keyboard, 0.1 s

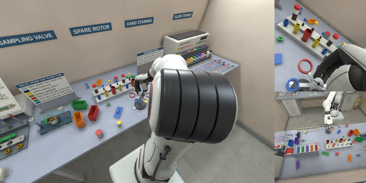R 28 562 549, 0 100 -8, -57 7 82, 24, tips 22 42 176, 33 88 178, 8 87 178, -14 61 79, -31 60 72. Base. Head -32 45. Camera 702, 0 70 71, 100 0 0

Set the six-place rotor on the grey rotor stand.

> f4 s1 x15
